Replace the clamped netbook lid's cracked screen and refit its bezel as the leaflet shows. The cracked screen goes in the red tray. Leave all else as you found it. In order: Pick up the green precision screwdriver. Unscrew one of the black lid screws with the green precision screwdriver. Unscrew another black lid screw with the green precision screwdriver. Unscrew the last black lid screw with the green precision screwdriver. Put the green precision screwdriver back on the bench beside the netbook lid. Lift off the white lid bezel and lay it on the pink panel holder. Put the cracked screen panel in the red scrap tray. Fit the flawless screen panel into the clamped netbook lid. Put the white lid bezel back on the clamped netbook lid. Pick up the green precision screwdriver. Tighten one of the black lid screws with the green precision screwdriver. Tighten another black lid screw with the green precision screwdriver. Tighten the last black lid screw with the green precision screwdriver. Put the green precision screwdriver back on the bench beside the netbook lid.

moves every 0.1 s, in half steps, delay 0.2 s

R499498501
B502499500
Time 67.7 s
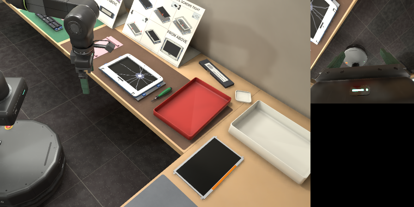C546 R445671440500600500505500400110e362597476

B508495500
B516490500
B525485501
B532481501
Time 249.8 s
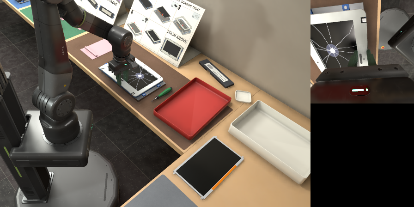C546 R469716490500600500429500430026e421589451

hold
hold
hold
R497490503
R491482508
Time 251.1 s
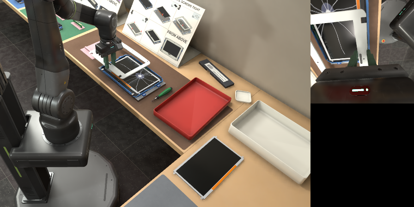C546 R450709515500600499428500430026e416589455

R428500590
R428500587
R434508579
R447518566
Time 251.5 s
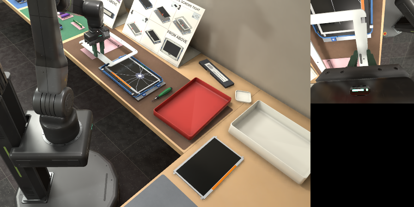C546 R434709535500600499428500430026e413591467

R465528547
R478532526
R491530511
R497524503
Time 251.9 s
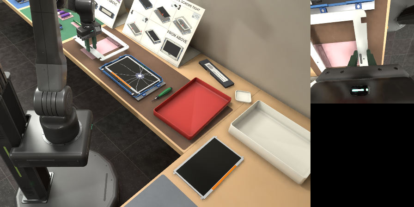C546 R425715546500600499428500430026e410595478

R501514499
R501506499
hold
hold
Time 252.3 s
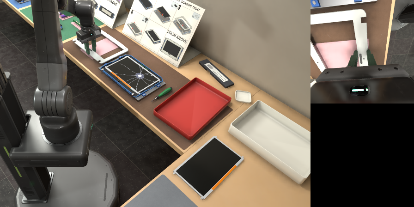C546 R424719547500600500428500430026e410597481

hold
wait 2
R503498497
hold
hold
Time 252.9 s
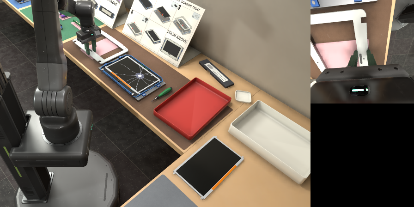C546 R424719547500600500428500430026e410597481

hold
R501500499500500500515
R501500499500500500514
hold
hold
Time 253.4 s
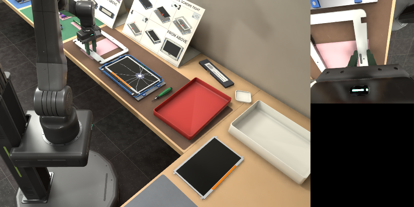C546 R425719547500600500428500430039e410597481

hold
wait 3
R500486497501500499540
R506474495501496499540
R520466484500486500540
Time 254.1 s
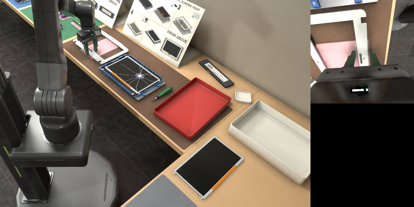C546 R425718547500600500428500430040e410596480

R539464471500476500540
R561470454503462500540
R578482440503448500523
R590490432503442497500
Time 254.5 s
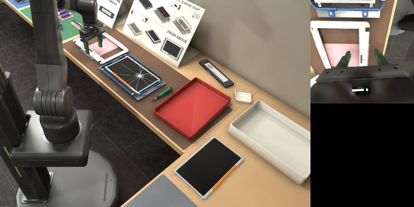C546 R433711540500600501443501418091e413593472

R593494429503438497500
R594496428501438499500
R594496428501438499500
R594496428503436497500
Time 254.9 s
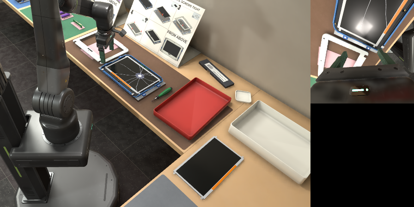C546 R453709525500600504486503401095e418590462

R594498428503436497500
R594498428501438499500
R594498428501438499500
R585502433501444499500
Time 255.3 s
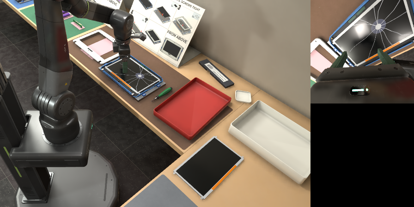C546 R471709511498600506529506404095e422590458

R574508441500452500500
R555516456500464500500
R536520471500476500500
R519520485
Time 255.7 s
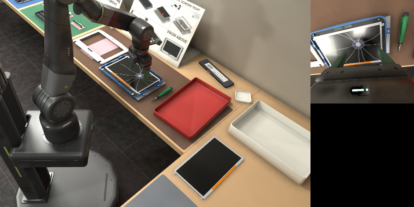C546 R490711496495600506566508425095e432591457

R506514495499498499500
R500508497
hold
hold
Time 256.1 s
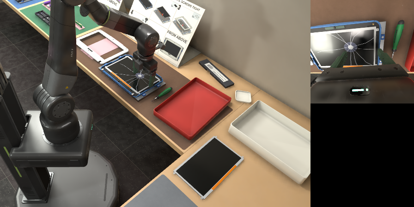C546 R492714495495600505570507429095e436592459

hold
hold
hold
R497498500
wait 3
R499506499
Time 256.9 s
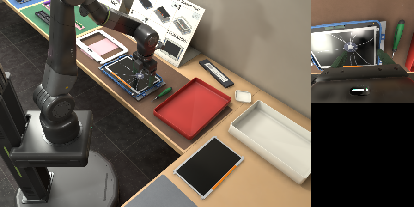C546 R492714495495600505570507428095e435592459

R499512501
R499512501
R497508500
R494504503
R493500504
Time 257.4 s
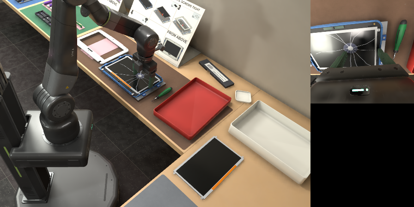C546 R492716495495600505569507428095e437593460

hold
R497500500
R497502500
R497506500
